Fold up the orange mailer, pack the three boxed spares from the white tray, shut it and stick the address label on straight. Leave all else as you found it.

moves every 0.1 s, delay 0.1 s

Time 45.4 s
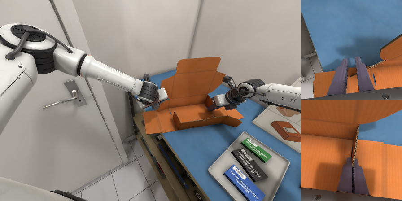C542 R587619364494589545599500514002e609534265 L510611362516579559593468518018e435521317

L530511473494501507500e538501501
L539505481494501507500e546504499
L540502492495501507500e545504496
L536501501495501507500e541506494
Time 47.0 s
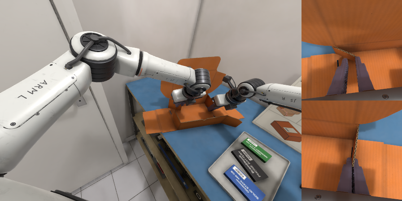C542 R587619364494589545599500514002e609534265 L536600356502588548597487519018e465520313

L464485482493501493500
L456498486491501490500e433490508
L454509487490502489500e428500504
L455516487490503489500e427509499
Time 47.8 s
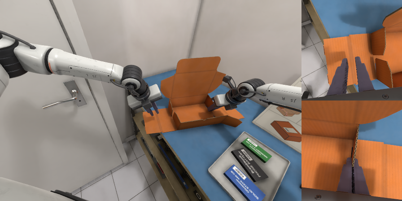C542 R587619364494589545599500514002e609534265 L498610342537590524590459517018e407525311

L462528487493504488500
L462527487494504487500
L461525487495504487500
L462521488495504488500
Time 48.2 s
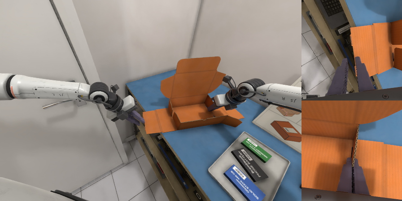C542 R587619364494589545599500514002e609534265 L483619336553583515582445516018e384536295

L477513493497503493500
hold
hold
L501501502
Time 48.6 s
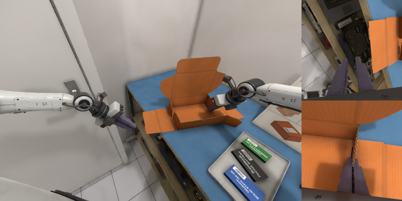C542 R587619364494589545599500514002e609533265 L477622334559580512578440515018e379539289

L500501502500500500500
hold
hold
L509512503499500500532e508499511
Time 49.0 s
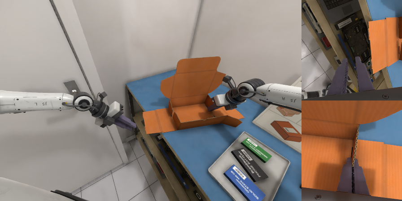C542 R587619364494589545599500514002e609534265 L477623334559580512578439515018e379539289

L517523505
L519527506
L519525504
L518515504
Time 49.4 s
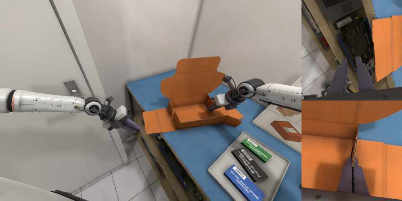C542 R587619364494589545599500514002e609533265 L486633335559580511578440516050e387541298

L516503505
L511488504500500501500
L507476503
L507471503
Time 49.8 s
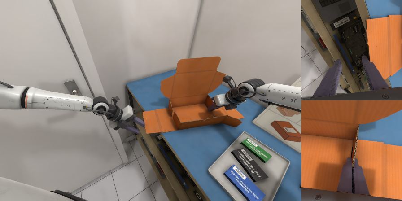C542 R588619364494589545599500514002e609534265 L490626336559580511579440515050e390540300

L508470502e500486499
L511471503500500501500
L515473504
L517475504
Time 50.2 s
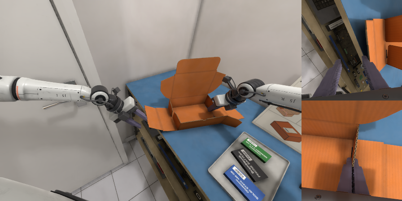C542 R587619364494589545599500514002e609534265 L494614337558581512579441515050e390534301

L519476504
L522478505503498502500
L526479506506496503500
L528481506507495503500
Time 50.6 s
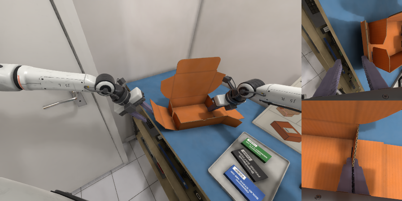C542 R588619364494589545599500515002e609534265 L502604339556581517580442515050e396529305

L528485506507494503500
L530487507508494502500e530485514
L534490508508494501500e535488515
L536496509507495501500e539494515
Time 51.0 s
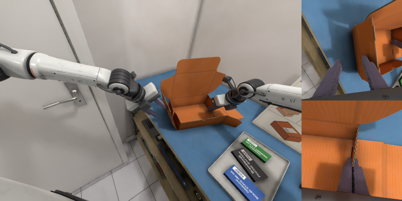C542 R587619364494589545599500515002e609534265 L515598341551580532581443515050e410522311

L536501509507495501500
L534506508507494502500
L531510508507494502500
L527514510508495501500
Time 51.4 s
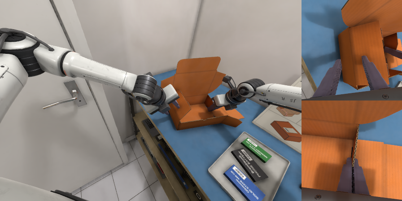C542 R588619364494589545599500514002e609534265 L531600345544576547581443516050e429524317

L522516513507496502500e534509505
L513515513502497510500
L506512513498499518500
L505510514496500522500
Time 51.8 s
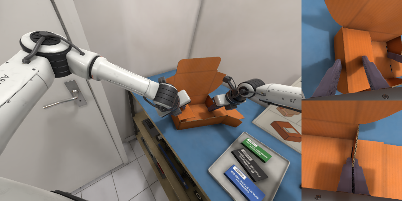C542 R588619364495589545599499513002e609534266 L535604348526582550590460518051e445523318

L503510514495501523500
L500512513495501523500
L495516512495500522500
L490520514496500514500
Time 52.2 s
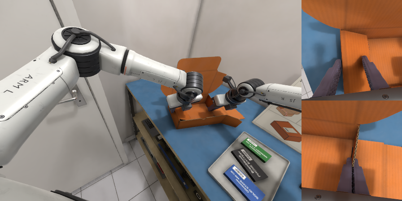C542 R588619364495589545599499513002e609533265 L534607352499590544598492519050e464523314

L487521517497501506500
L485520519497501503500
L486519518497500503500
L491512512
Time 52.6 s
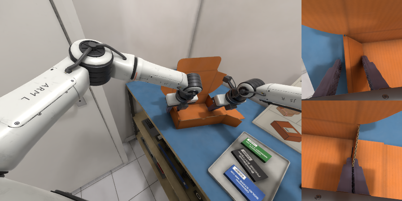C542 R588619364494589545599499513002e609533265 L528616359492591540598500519050e465529315

hold
hold
L499502502500500500460
L499501502500500500460
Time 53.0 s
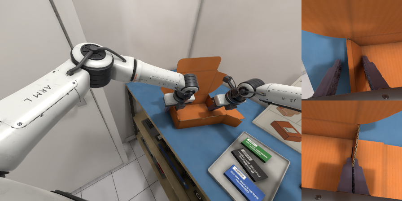C542 R588619364494589545599499513002e609533265 L528616359493591540598499518051e464529315

L499500502500500501460
R498517497
R501515497 L495500503500499502467
R502511497 L496500504
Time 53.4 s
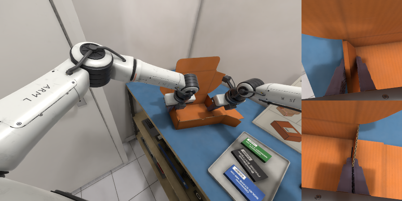C542 R587619364494589545599500514002e609534265 L528615359494591540598499518014e464529315

R502508497
R501506497 L499500502
R500505498
hold
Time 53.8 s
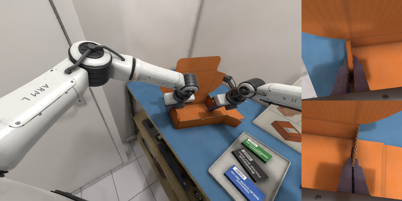C542 R587618363494589545599500514002e609533264 L528615359493591540599500517009e464529315

L501500502
R500505497498500500500
hold
L501500501
hold
hold
R500505497498500500520
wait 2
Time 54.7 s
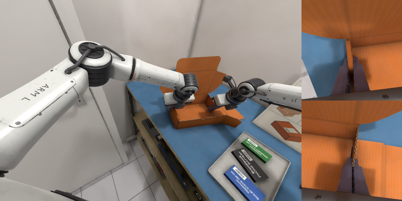C542 R587618363494589545599500514002e609533264 L528615359493591540599500517009e464529315

hold
hold
hold
R498496494
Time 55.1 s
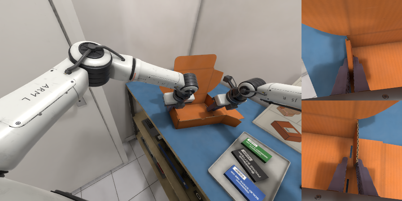C542 R588619363494590544599500514022e609533264 L528615359493591540599500517009e464529315

R499480487
R503465484
R503461481
R501471485e509482485
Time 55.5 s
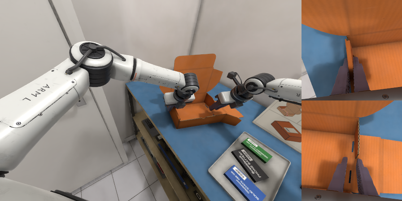C542 R588608357494590544599500514022e614525257 L528615359492591540598500519008e464529314

R500488493e502490495
R500499499
hold
hold
